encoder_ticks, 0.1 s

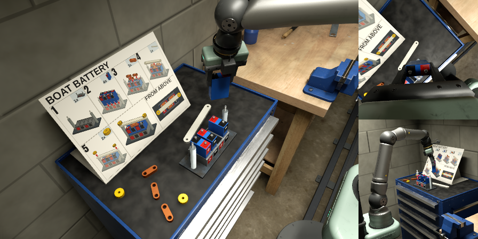R joints -12 15 6 86 -15 72 62, 560 103 1164, 20 -17 -97, -65 -76 1, 56. Torso joints 504. Camera 269 608 1603, 47 -51 -72, -78 -63 -7
1910,2223,2111,3023,1874,2864,2752,56,504

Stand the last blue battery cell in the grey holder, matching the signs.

1848,2245,2094,2991,1861,2928,2979,46,504
